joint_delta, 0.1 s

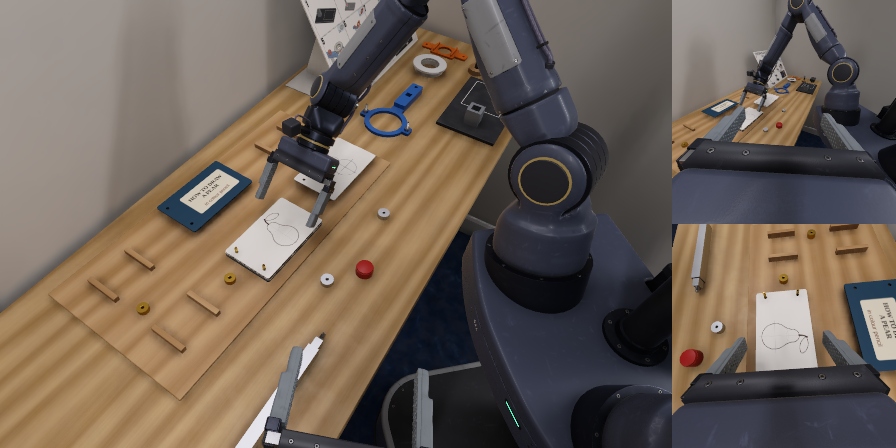R joints 50 33 5 106 46 38 47, 436 -379 66, 48 48 -74, 70 -71 0, 110. L joints 12 37 11 96 48 86 52, 415 47 299, -35 -93 -15, -94 35 -1, 110. Torso joints 532. Base. Camera 487 206 731, -16 -61 -77, -98 20 4

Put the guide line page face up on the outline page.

R540486470485469549483500 B500500500
